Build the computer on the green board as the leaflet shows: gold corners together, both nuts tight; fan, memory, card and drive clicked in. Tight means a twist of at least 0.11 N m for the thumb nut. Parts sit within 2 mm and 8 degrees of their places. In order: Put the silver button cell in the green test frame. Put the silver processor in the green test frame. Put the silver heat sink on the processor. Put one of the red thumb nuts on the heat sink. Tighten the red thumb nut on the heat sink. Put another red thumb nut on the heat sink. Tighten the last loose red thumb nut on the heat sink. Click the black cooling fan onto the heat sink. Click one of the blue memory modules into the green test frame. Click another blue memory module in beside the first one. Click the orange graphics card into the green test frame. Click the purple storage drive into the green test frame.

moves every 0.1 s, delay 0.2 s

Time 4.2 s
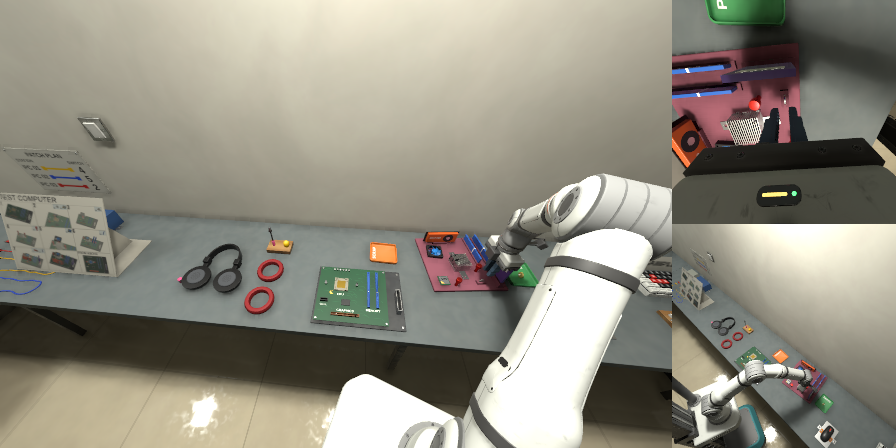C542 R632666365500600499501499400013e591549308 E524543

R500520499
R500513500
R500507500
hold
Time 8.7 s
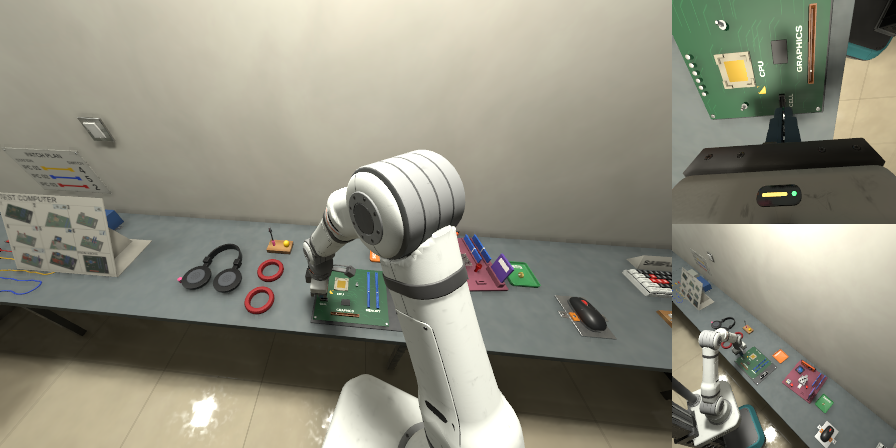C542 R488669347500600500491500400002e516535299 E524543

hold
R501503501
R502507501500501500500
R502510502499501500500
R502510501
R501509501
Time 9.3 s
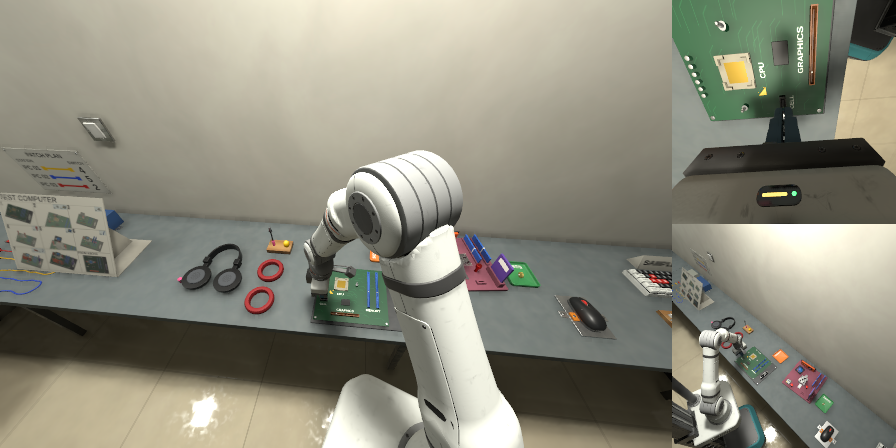C542 R489670348500600500490500400002e516536300 E524543

R501508500
R500507500
R500507500
R500505500
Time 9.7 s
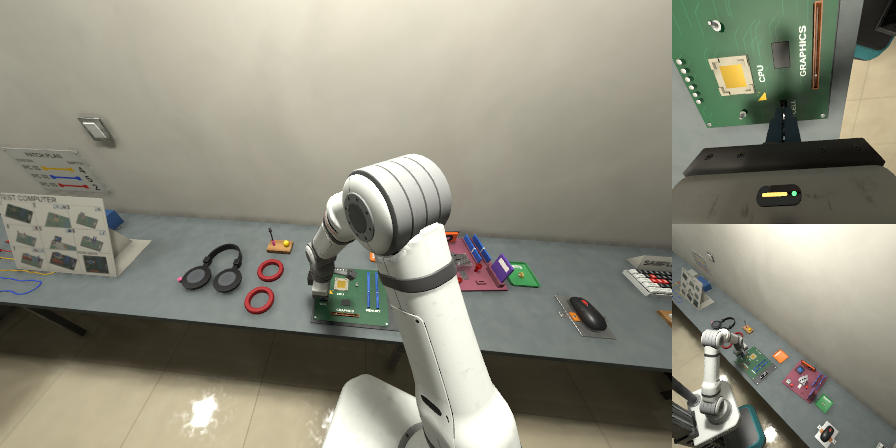C542 R489674348500600499490499401002e515538302 E524543

hold
hold
R500502500
R500503500
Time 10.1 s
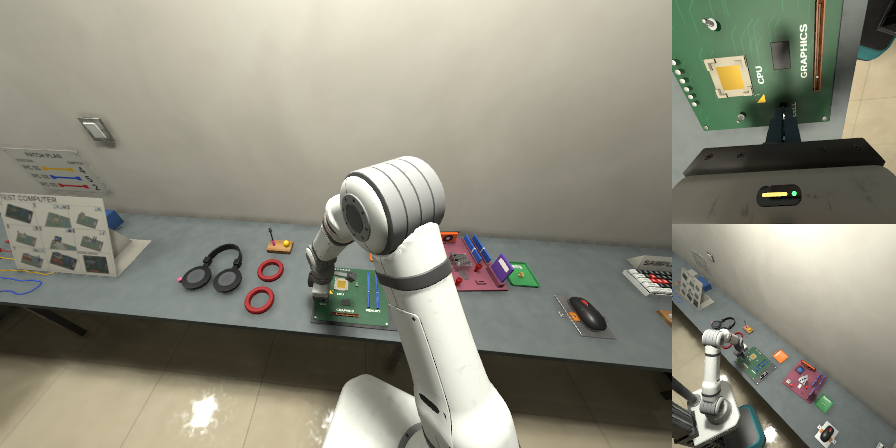C542 R489676348500600500490500401002e514539304 E524543

hold
hold
R500503500500500500510
hold
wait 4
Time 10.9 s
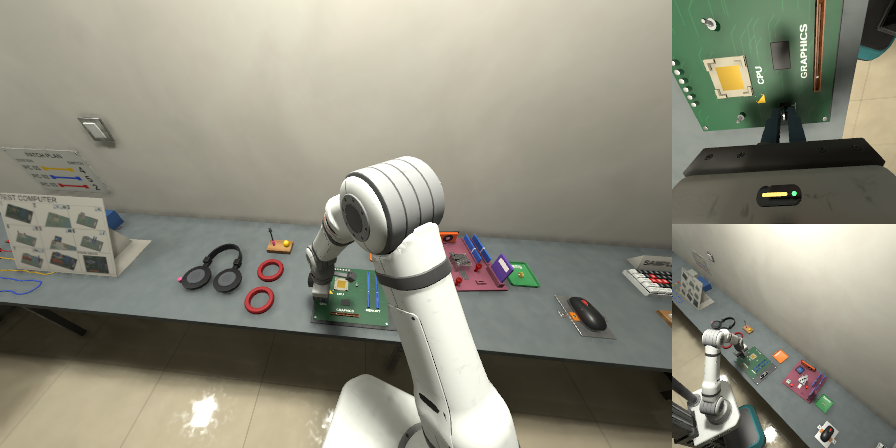C542 R489676348500600500490500401012e514539304 E524543

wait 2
R501493500
R504486501
R516477503
R531473505500499499536
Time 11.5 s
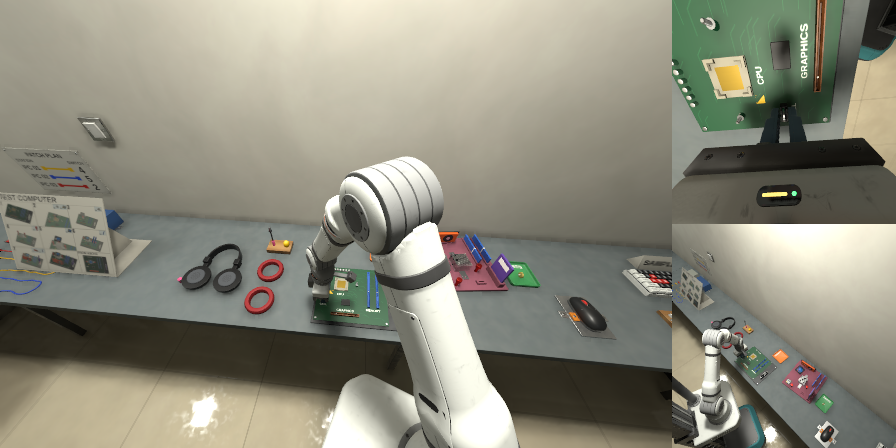C542 R490675348500600500490500401012e515538302 E524543

R548475508
R559483510500498500500
R565492512500498500500
R567497513
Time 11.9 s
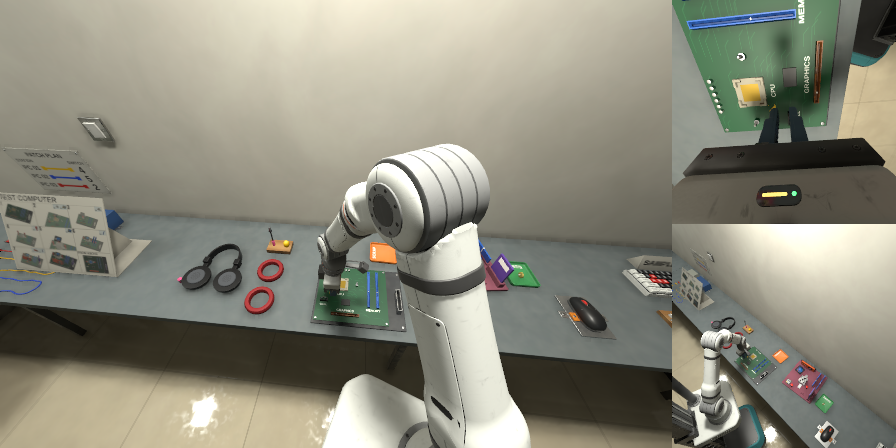C542 R504665350500600500491500400023e527532299 E524543

R567499512500498499500
R568500512500498499500
R568501512500498499500
R568501512500498499500
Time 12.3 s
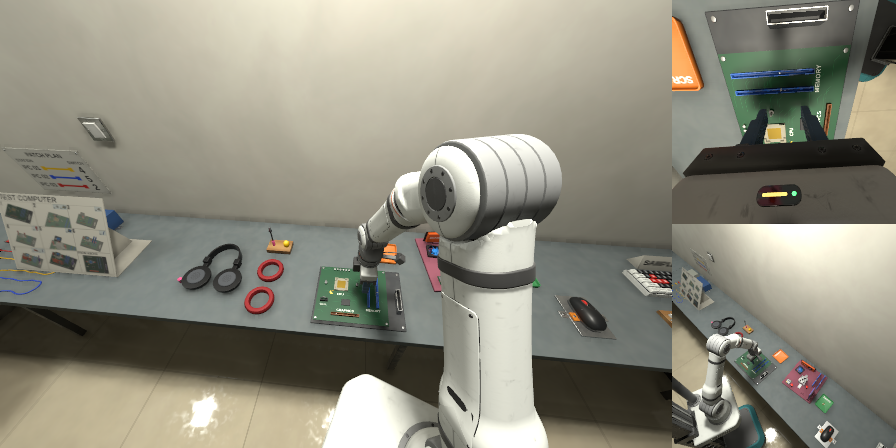C542 R527664355500600500493500400048e537530300 E524543

R567501512500498499500
R567500512500498499500
R567500512500498499500
R568501512500498499500
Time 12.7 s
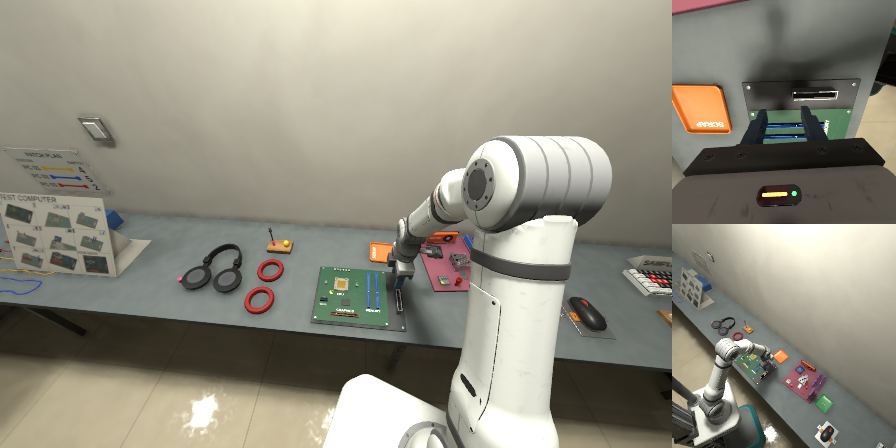C542 R554664359500600500496499400048e550532302 E524543

R567504512500498499500
R563507512500498499500
R554513510
R542518507500499499500
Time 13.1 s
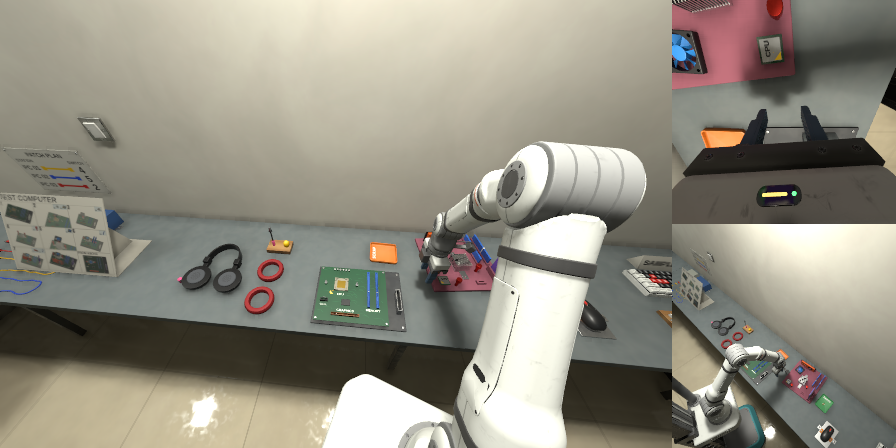C542 R581664364500600499499499400048e564535305 E524543

R526519505
R512516503
R503509501
R500504499
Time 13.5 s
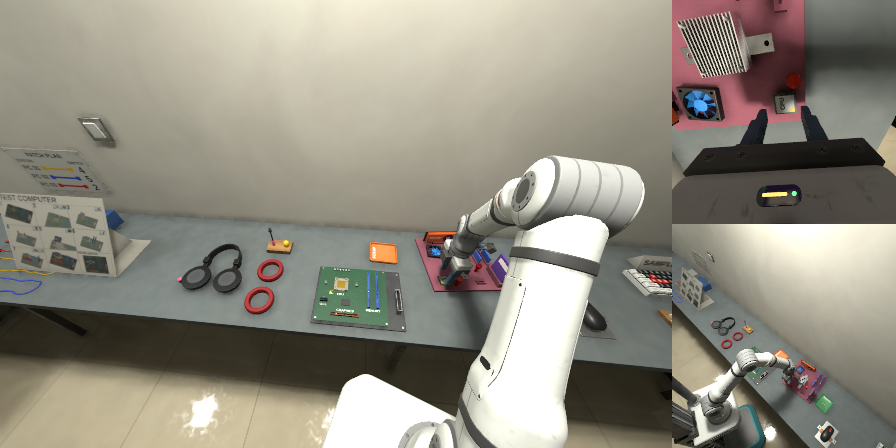C542 R598671366500600499501499400048e574542310 E524543

hold
R500500500
hold
hold
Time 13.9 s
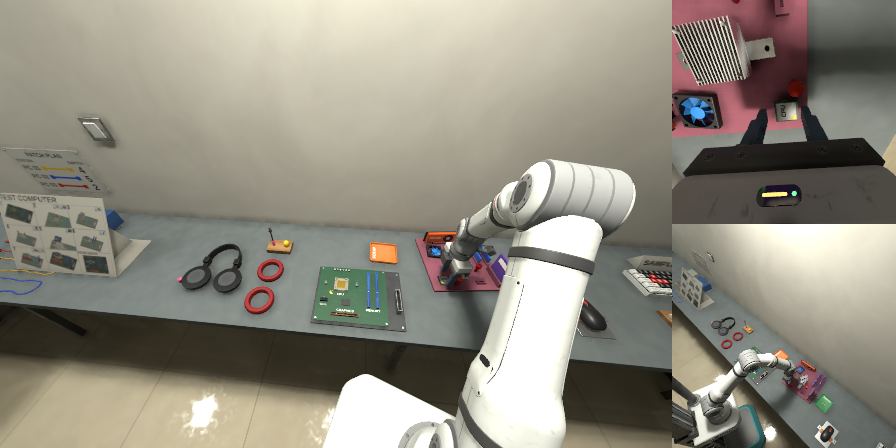C542 R599673367500600499501499400048e575544311 E524543

hold
R498503498501499501500
R497507497
R498510497
R499510498
R500507499
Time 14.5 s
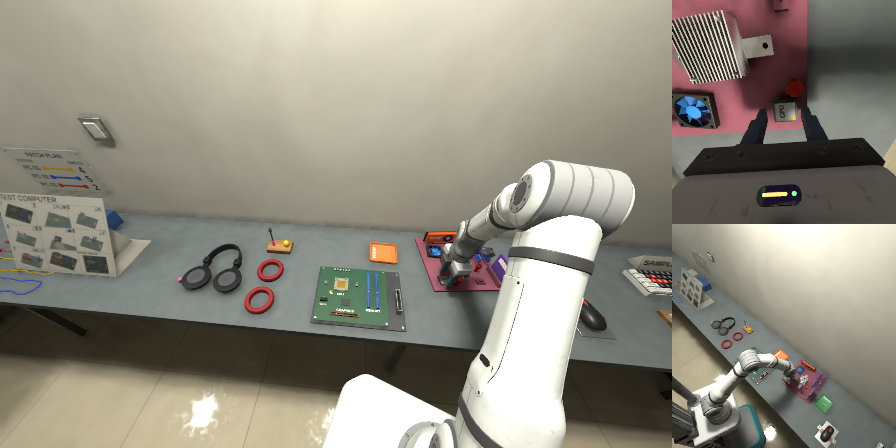C542 R599675366500600500501500400048e575545312 E524543

hold
hold
R500499500500500500486
hold
hold
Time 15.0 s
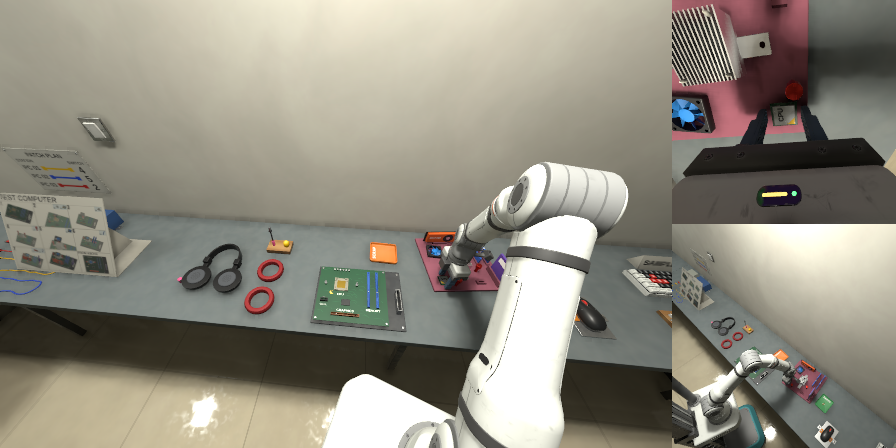C542 R599677366500600500501500400048e576546313 E524543

hold
hold
hold
R499493500500500500496
R496486500
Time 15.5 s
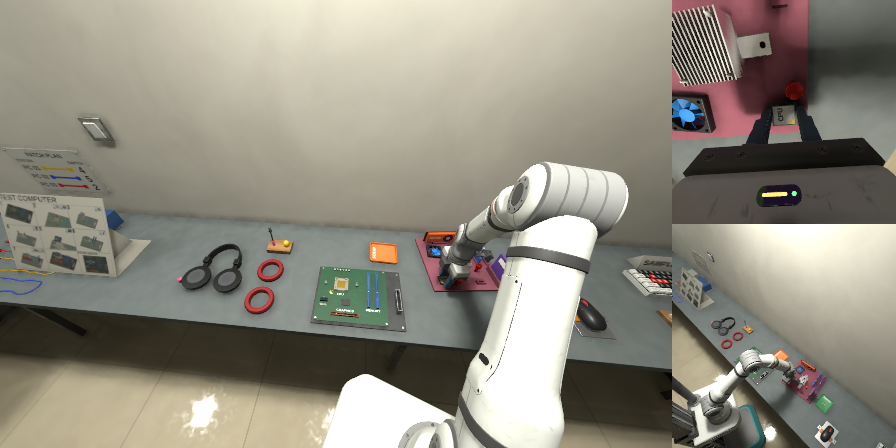C542 R599677366500600500501500400036e576546313 E524543

R485476499
R471470498500501500500
R454472498
R442480498500502500500
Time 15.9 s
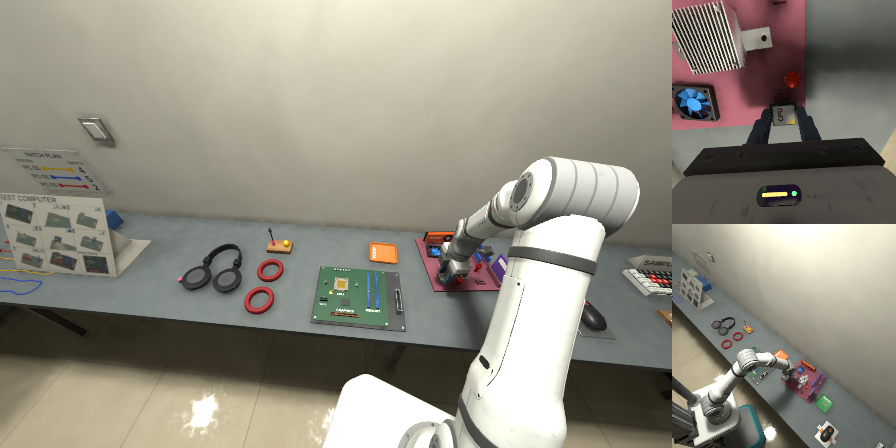C542 R595671366500600500501500400036e573542310 E524543

R434489498499502501500
R432494497499503501500
R432497497500503501500
R432498497
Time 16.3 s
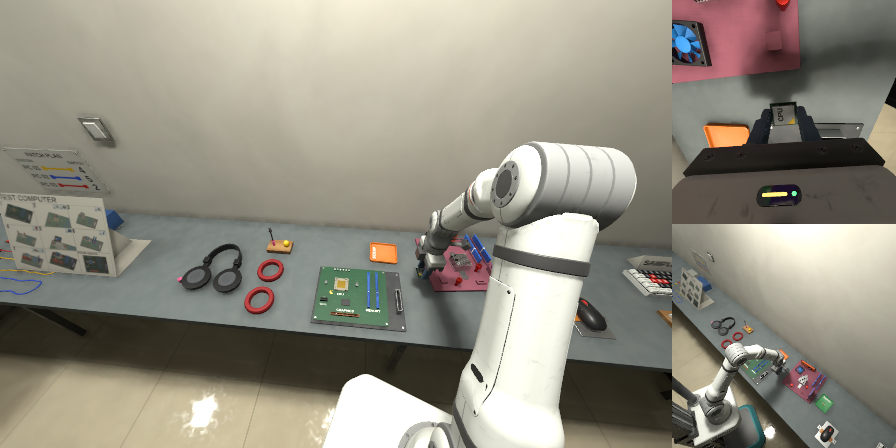C542 R568663365500600500498500400036e557534305 E524543

R432498498500502501500
R432498498500502501500
R432499497500503501500
R433501497
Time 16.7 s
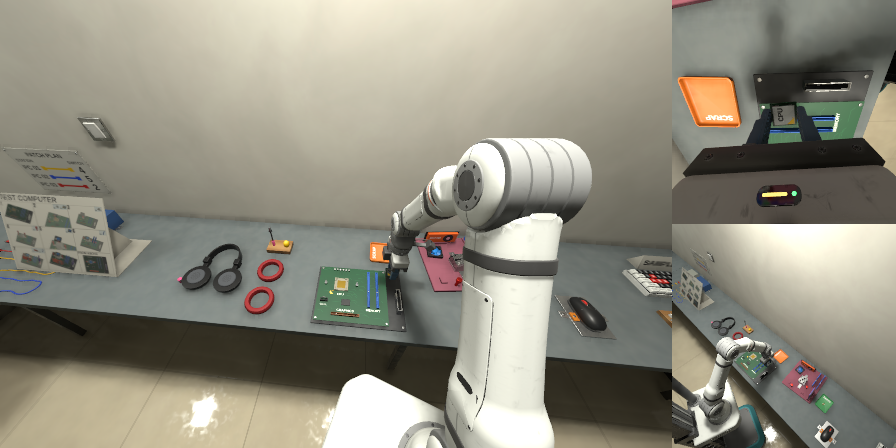C542 R544662364500600500495500400036e547533304 E524543

R436505497500502501500
R441510498500502501500
R451517499500502501500
R463523499
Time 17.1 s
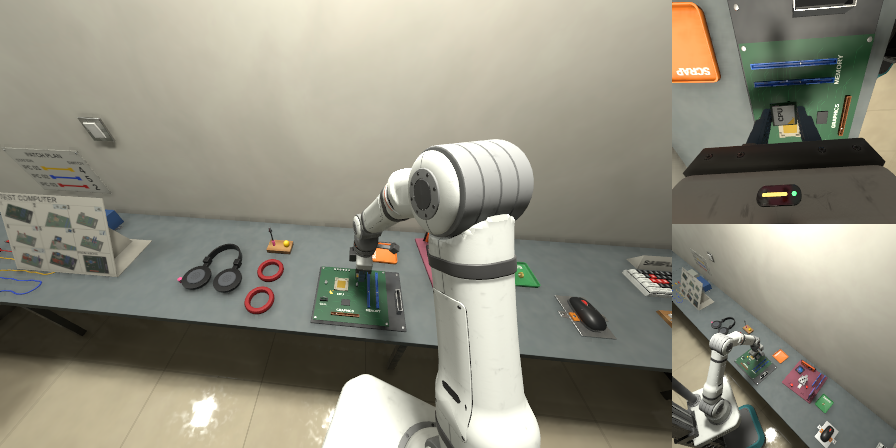C542 R518663363500600500492500400036e534534304 E524543

R478523500
R490518500
R498510500500501500500
R500503500
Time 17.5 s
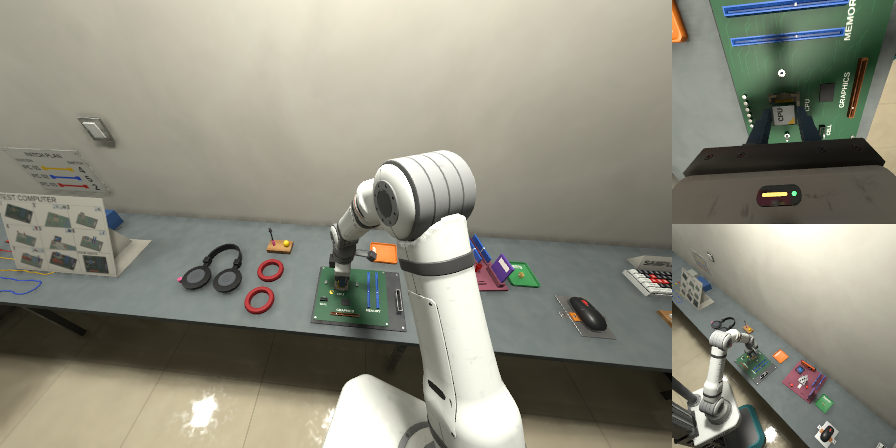C542 R505672363500600500491500400036e525539308 E524543

hold
hold
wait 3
R500503500
R500505499
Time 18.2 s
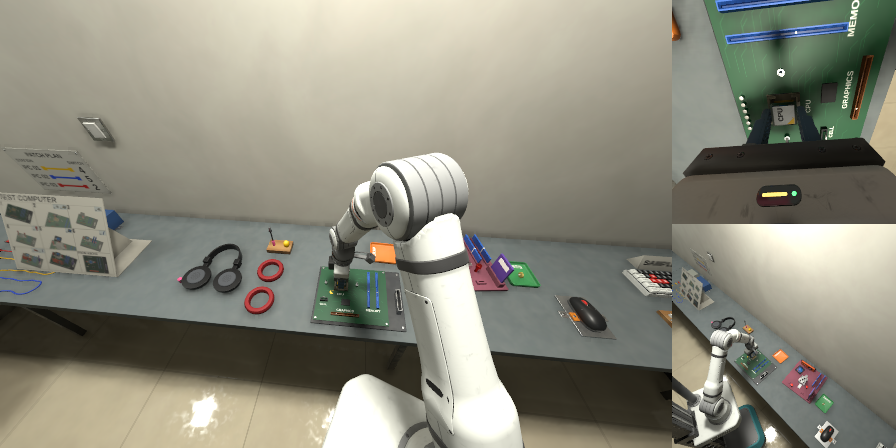C542 R505673363500600500490500400036e524541310 E524543

R500507499
R500506499500500499500
R500506500
R500505500
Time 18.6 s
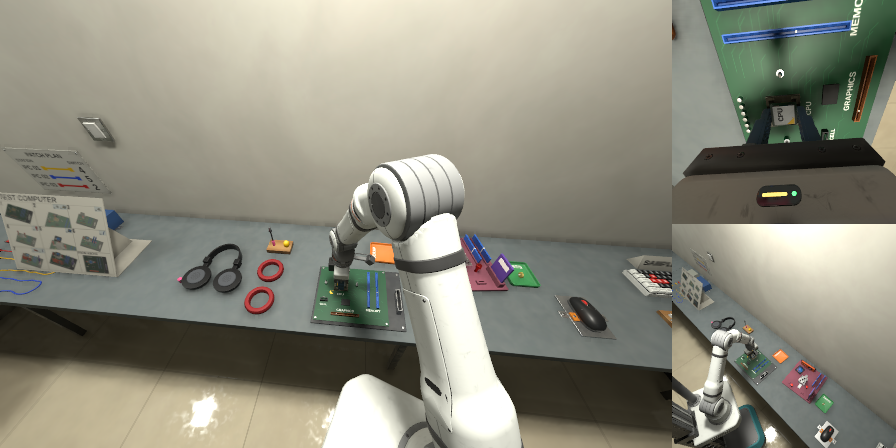C542 R505675362500600500490500400036e523541311 E524543

R500504500
hold
hold
R500501500500500500510
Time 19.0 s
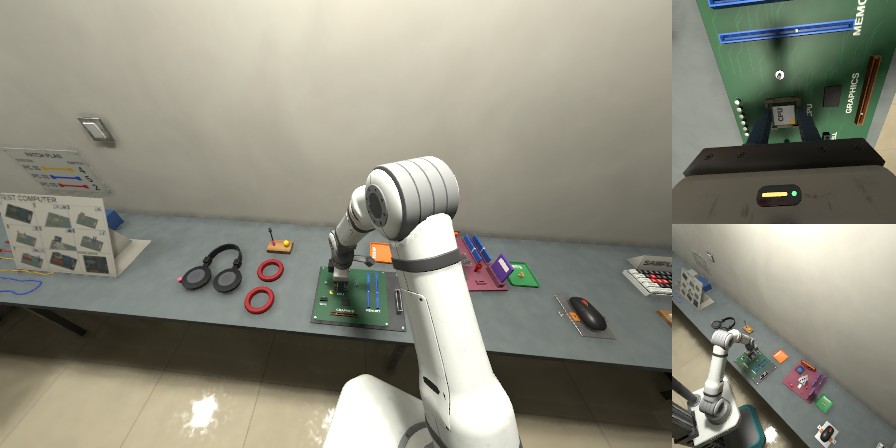C542 R505677363501600500490500400036e523543312 E524543

R500501500500500500509
hold
hold
hold
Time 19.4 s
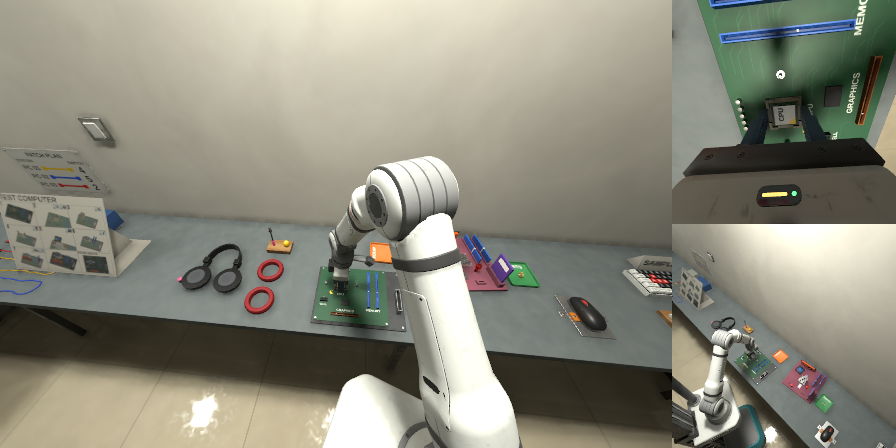C542 R505677363501600500490500400045e523543312 E524543

hold
R501494500
R504486500
R516476503500499500500
R531471506500499500523
R548474509500498500500
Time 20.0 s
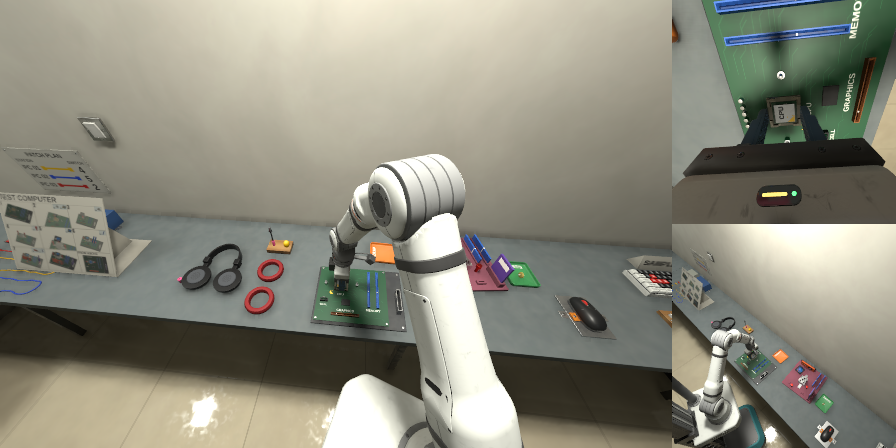C542 R506674363501600500490500400045e524541310 E524543

R559481511500498500500
R565489513500498500500
R567493514500498500500
R568496513500497499500
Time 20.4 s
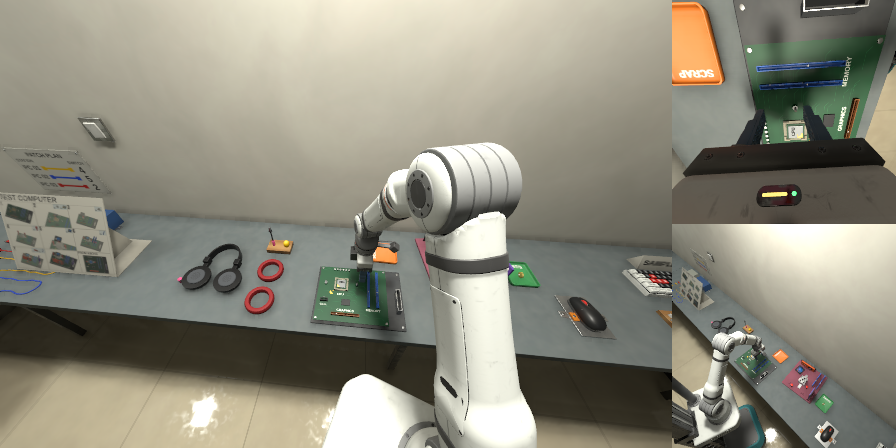C542 R525664366500600500493500400059e534536307 E524543

R568497513500497499500
R567498513500497499500
R567498513
R567497513500498499500
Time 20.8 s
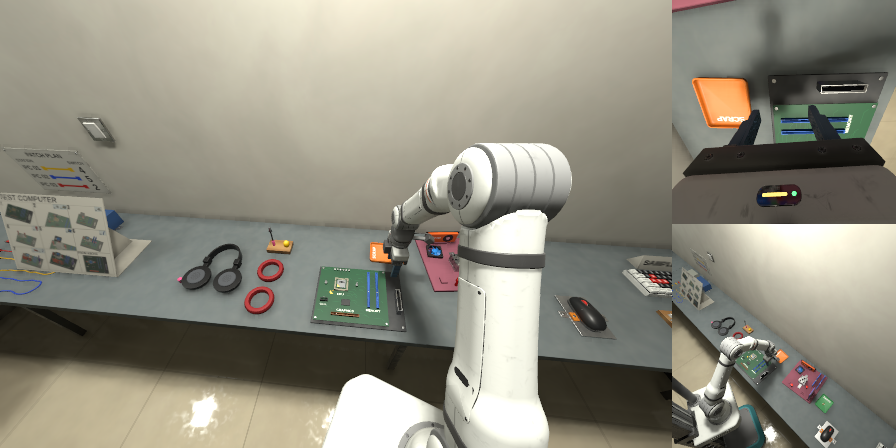C542 R553663372500600500497500400068e548536308 E524543

R567497514501497500500
R567497513501497500500
R567498513500497499500
R567497513500497499500
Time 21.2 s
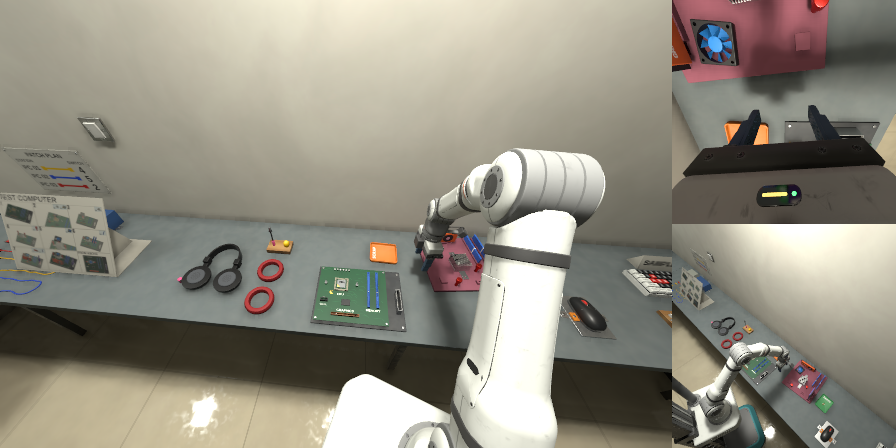C542 R583661378499600500501500400068e565540311 E524543

R566498513
R561499511500498500500
R552501510500498499500
R535505507
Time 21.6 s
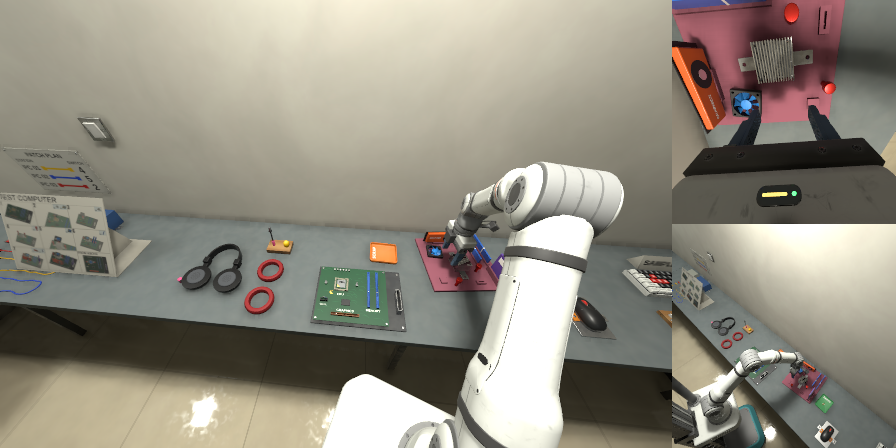C542 R607661382499600500504500400068e575546313 E524543

R520508504
R508506501
hold
R500499500
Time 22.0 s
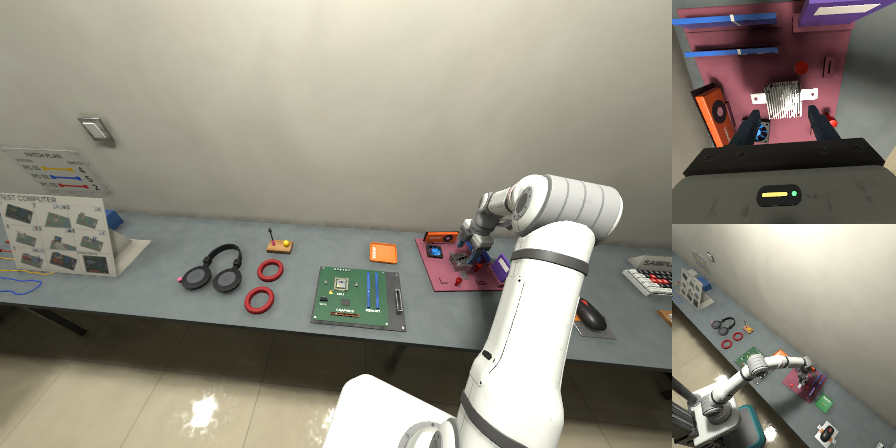C542 R620663384500600500505500400068e583552316 E524543

hold
hold
hold
hold
R500506500
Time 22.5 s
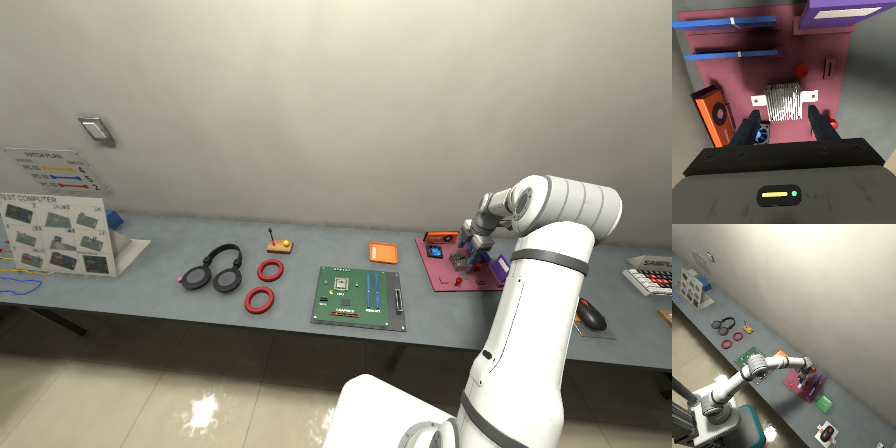C542 R620663385500600500505500400068e583553316 E524543

R500512500500499500500
R500520500
R500523500
R500522499
R500516499
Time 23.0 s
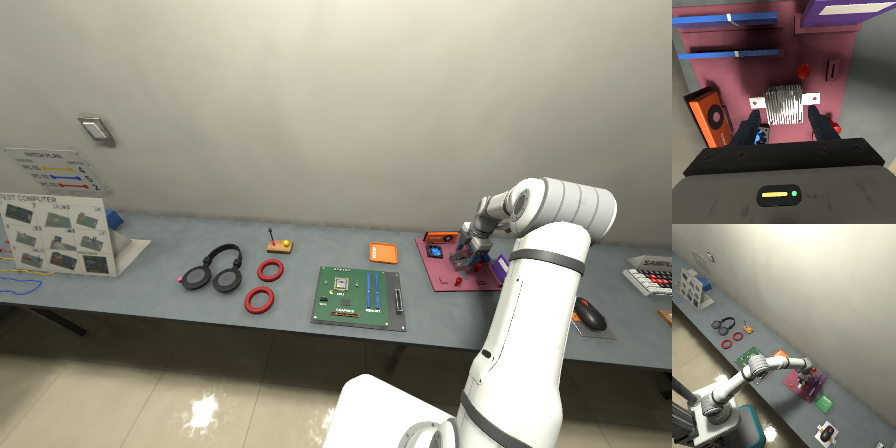C542 R620669385500600500506500400068e585556318 E524543

R500508499
hold
hold
R500499500500500500482
